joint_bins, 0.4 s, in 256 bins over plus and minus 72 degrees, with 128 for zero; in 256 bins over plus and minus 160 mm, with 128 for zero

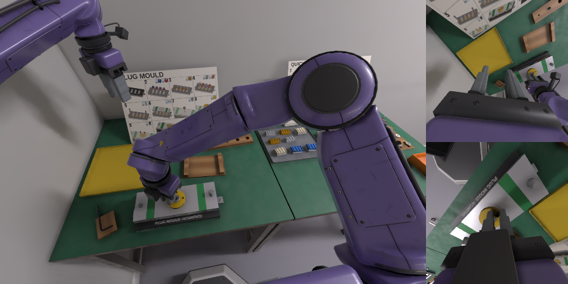R joints 128 -5 59 99 112 67 97, 373 86 88, 0 0 -100, 57 82 0, 16. L joints 125 21 66 55 -13 -125 -146, 599 181 322, 1 0 -100, -65 -76 0, 38. Torso joints 682. Base. Camera 127 -13 597, 66 -11 -74, -17 -99 0

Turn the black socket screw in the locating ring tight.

123 131 132 128 119 134 50 43 128 128 128 128 128 128 128 102 127 128 128 128
